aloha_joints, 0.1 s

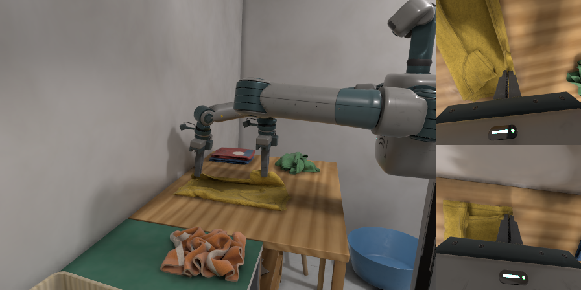R joints 84 12 -91 56 -104 82 -132, 799 -113 797, 15 -9 -98, -6 -99 9, 3. L joints 95 5 -103 100 -88 72 -90, 513 -109 831, 0 -9 -100, -8 -99 9, 4. Torso joints 623. Base. Camera 334 1135 1254, 28 -93 -24, -96 -29 1
[1.652, 0.083, -1.795, 1.742, -1.542, 1.258, -1.569, 0.03, 1.461, 0.213, -1.594, 0.977, -1.810, 1.430, -2.303, 0.02, 0.623, 0.000, 0.000, 0.000]

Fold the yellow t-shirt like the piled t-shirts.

[1.647, 0.196, -1.790, 1.830, -1.558, 1.227, -1.539, 0.04, 1.469, 0.170, -1.614, 0.959, -1.834, 1.443, -2.276, 0.00, 0.623, 0.000, 0.000, 0.000]
